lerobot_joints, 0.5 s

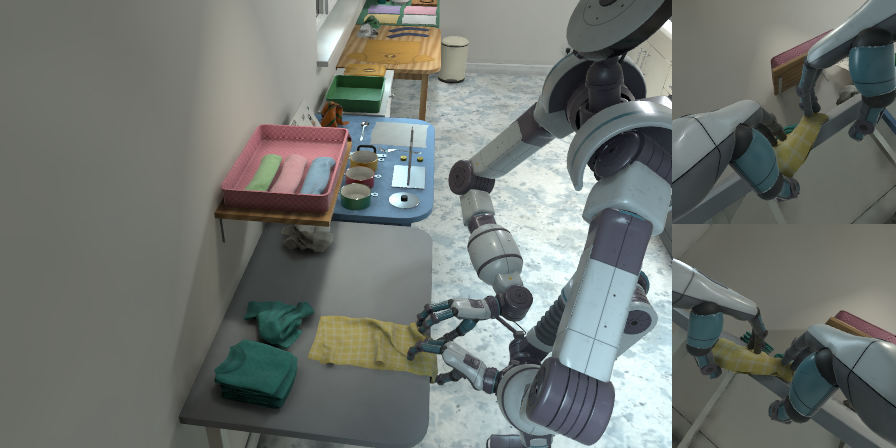R joints 50 25 -119 108 -65 -91 109, 376 98 744, 73 24 -64, 61 21 77, 69, tips 21 14 153, 30 103 155, 6 103 154. L joints 48 58 -116 110 98 78 -47, 395 207 730, 73 -23 -64, -61 20 -77, 72, tips 21 -12 153, 30 -104 155, 6 -104 154. Torso joints 537. Base. Camera 456 1285 1892, 13 -82 -56, -99 -15 -1
{"right_j1.pos": 49.8, "right_j2.pos": 24.9, "right_j3.pos": -118.6, "right_j4.pos": 107.5, "right_j5.pos": -64.8, "right_j6.pos": -90.7, "right_j7.pos": 108.9, "right_grip.pos": 58, "right_thumb_x.pos": 21.0, "right_thumb_y.pos": 13.5, "right_thumb_z.pos": 153.3, "right_index_x.pos": 29.8, "right_index_y.pos": 102.7, "right_index_z.pos": 154.7, "right_middle_x.pos": 5.6, "right_middle_y.pos": 103.0, "right_middle_z.pos": 154.2, "left_j1.pos": 48.3, "left_j2.pos": 58.1, "left_j3.pos": -116.1, "left_j4.pos": 109.7, "left_j5.pos": 97.7, "left_j6.pos": 77.6, "left_j7.pos": -47.0, "left_grip.pos": 61, "left_thumb_x.pos": 21.2, "left_thumb_y.pos": -11.6, "left_thumb_z.pos": 153.0, "left_index_x.pos": 30.0, "left_index_y.pos": -104.1, "left_index_z.pos": 154.8, "left_middle_x.pos": 5.6, "left_middle_y.pos": -104.2, "left_middle_z.pos": 154.3, "t1.pos": 536.6, "forward.pos": 0.0, "left.pos": 0.0, "turn_left.pos": 0.0}

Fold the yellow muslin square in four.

{"right_j1.pos": 49.6, "right_j2.pos": 24.8, "right_j3.pos": -118.7, "right_j4.pos": 107.4, "right_j5.pos": -64.9, "right_j6.pos": -90.8, "right_j7.pos": 108.9, "right_grip.pos": 58, "right_thumb_x.pos": 21.2, "right_thumb_y.pos": 13.7, "right_thumb_z.pos": 153.3, "right_index_x.pos": 29.7, "right_index_y.pos": 102.4, "right_index_z.pos": 154.7, "right_middle_x.pos": 5.7, "right_middle_y.pos": 102.6, "right_middle_z.pos": 154.2, "left_j1.pos": 49.1, "left_j2.pos": 58.3, "left_j3.pos": -117.1, "left_j4.pos": 111.5, "left_j5.pos": 98.2, "left_j6.pos": 78.1, "left_j7.pos": -48.4, "left_grip.pos": 49, "left_thumb_x.pos": 21.3, "left_thumb_y.pos": -19.4, "left_thumb_z.pos": 153.0, "left_index_x.pos": 29.9, "left_index_y.pos": -96.9, "left_index_z.pos": 154.8, "left_middle_x.pos": 5.7, "left_middle_y.pos": -96.5, "left_middle_z.pos": 154.3, "t1.pos": 536.9, "forward.pos": -0.1, "left.pos": 0.0, "turn_left.pos": 0.0}
